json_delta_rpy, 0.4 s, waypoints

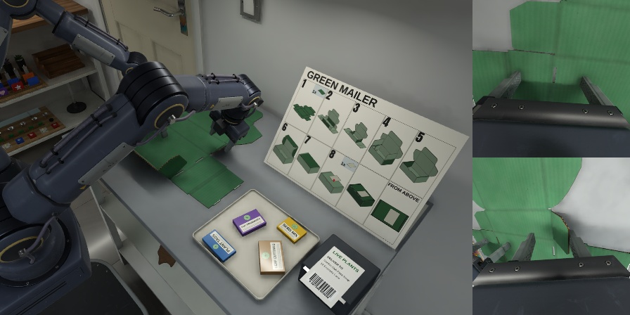R 613 -147 54, 0 40 -92, 1 -92 -40, 60. L 531 97 15, 9 0 -100, 3 -100 0, 110. Base. Camera 89 -736 711, 52 52 -68, 71 -70 1

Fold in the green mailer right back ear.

{"right": {"position": {"x": -0.4, "y": 64.8, "z": 0.5}, "rotation": {"roll": -14.1, "pitch": -0.2, "yaw": 0.2}}, "left": {"position": {"x": -0.7, "y": -0.2, "z": -12.6}, "rotation": {"roll": 0.5, "pitch": -0.1, "yaw": 0.0}}, "base": {"forward": 0.0, "left": 0.1, "turn_left": 0.0}}
